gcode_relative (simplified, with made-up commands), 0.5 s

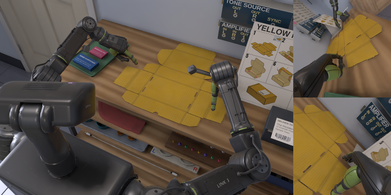R 597 -190 826, -14 -5 -99, 98 10 -15, 96, tips 15 -12 123, 21 106 124, 4 106 125, -13 107 122, -28 104 102. L 646 262 802, 18 -10 -98, -25 96 -14, 0, tips 33 -78 95, 29 -110 122, 5 -40 64, -10 -38 59, -22 -37 54. Base. Camera -149 -346 1704, 55 35 -76, 48 -88 -6

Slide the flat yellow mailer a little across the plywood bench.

T1 G91 G1 X-2.1 Y-0.1 Z-28.3
T2 G91 G1 X0.7 Y-1.2 Z-27.7
